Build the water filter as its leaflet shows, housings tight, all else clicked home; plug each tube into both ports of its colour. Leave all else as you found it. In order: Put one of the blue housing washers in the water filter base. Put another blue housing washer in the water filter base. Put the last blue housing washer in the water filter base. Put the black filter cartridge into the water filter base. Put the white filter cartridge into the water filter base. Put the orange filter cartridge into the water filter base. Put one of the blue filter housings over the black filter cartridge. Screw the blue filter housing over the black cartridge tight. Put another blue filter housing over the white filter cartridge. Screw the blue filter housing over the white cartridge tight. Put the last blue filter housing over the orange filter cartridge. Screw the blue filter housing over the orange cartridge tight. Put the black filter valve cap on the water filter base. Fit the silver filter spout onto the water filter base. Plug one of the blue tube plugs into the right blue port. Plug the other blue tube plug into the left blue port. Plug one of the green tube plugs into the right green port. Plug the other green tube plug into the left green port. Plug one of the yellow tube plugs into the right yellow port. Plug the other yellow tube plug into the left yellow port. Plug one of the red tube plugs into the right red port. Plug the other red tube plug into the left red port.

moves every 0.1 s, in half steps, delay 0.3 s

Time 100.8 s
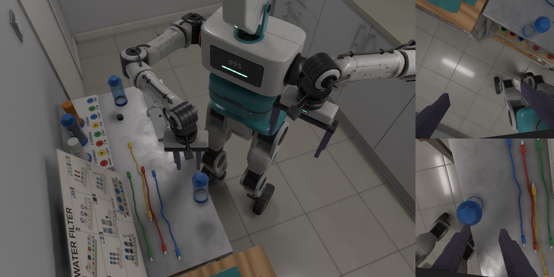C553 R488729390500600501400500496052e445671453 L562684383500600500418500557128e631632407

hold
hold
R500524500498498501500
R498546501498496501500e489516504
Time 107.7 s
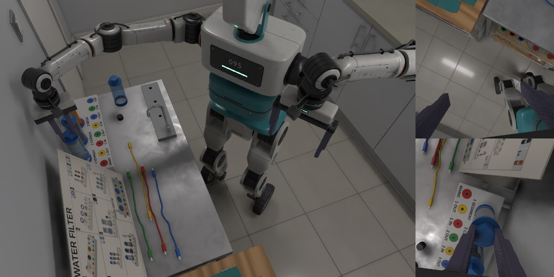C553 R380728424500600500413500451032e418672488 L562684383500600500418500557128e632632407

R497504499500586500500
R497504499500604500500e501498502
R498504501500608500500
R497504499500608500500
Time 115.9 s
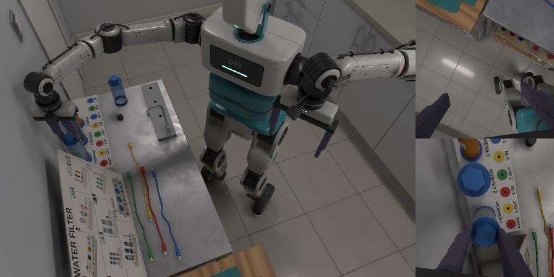C553 R380731424500600500600500499044e418673488 L562684383500600500418500557128e632632407

R500500500500400500500e500498504
R500500500500398500500
R500500500500398500500
R500500500500396500500
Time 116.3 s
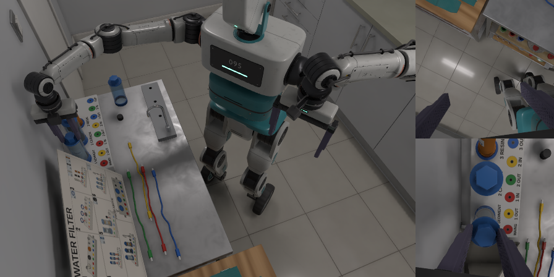C553 R380731424500600500595500531044e418673488 L562684383500600500418500557128e632632407

R500500500500396500500e500496500
R500500500500398500500
R502500499500398500500
R500500500502396499500
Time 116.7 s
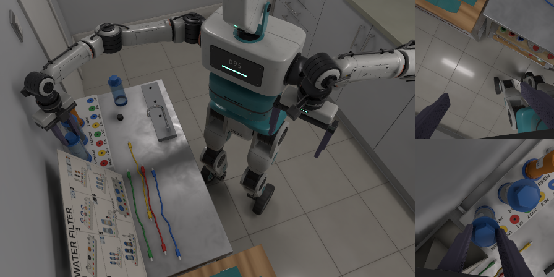C553 R380731424500600500545500589044e417673489 L562684383500600500418500557128e632632407

R500500500502396499500
R500500500500398500500e501496502
R500500500498398501500
R498500501498396501500
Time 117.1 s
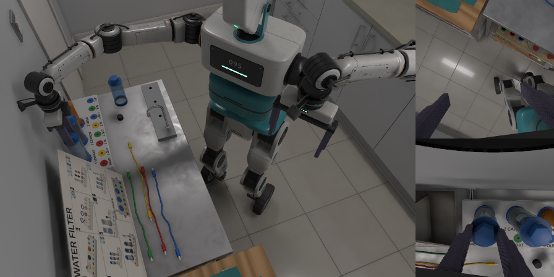C553 R380731424500600500469500595044e418673488 L562684383500600500418500557128e632632407

R500502500500396500500
R500500500501404502500
R500498500501440502500
hold
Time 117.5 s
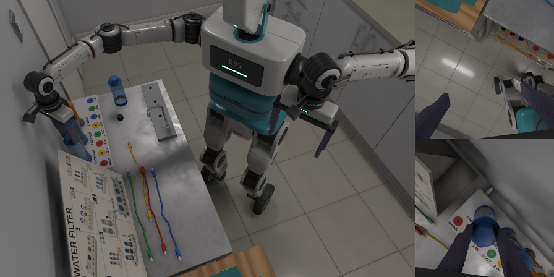C553 R380731424500600499411501545044e417673489 L562684383500600500418500557128e632632407

R500500500
R500500500500500500460
R500500500500500500460
R500500500500502500460
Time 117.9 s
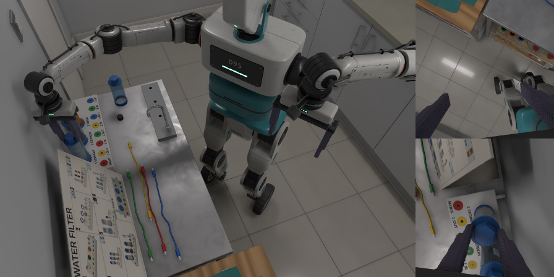C553 R380731424500600500400500500044e417674489 L562684383500600500418500557128e632632407

hold
R500500500500500500468
Re501490502
R500500500500506500500
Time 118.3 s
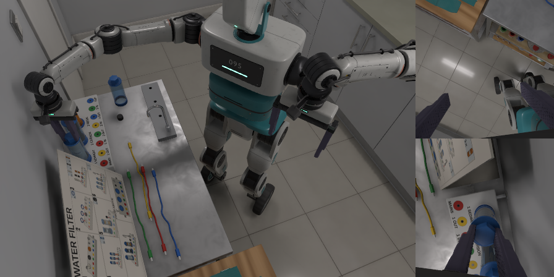C553 R380731424500600500400500501032e417674489 L562684383500600500418500557128e632632407

R500500500500544500500
R500502500500582500500
R499502498500600500500
R499502498500604500500
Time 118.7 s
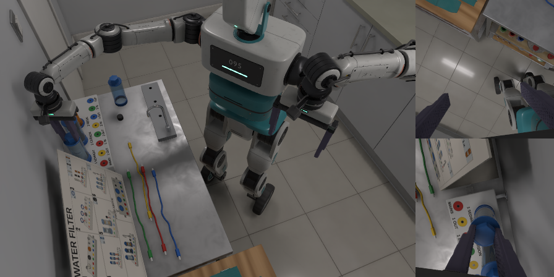C553 R380731424500600500400500507032e418673489 L562684383500600500418500557128e632632407

R499502498500604500500e502494499
R498502501500602500500
R498502501500602500500
R498502501500604500500
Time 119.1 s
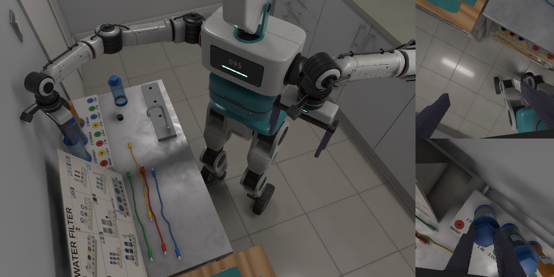C553 R380731424500600500432500573032e418674488 L562684383500600500418500557128e632632407

R498502501500604500500
R498502501500604500500
R498502501500604500500e501492502
R498502501500602500500
